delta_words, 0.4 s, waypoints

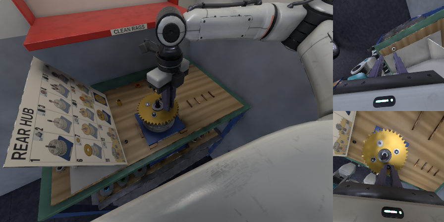R 8 352 303, 0 100 0, 70 0 72, 13. L -427 274 71, 10 99 1, -16 0 99, 36. Base. Head -24 52. Camera 499, 0 79 62, 100 0 0

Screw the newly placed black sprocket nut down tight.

R right 0 cw 5 close 13 L right 0 B500500500 E500500
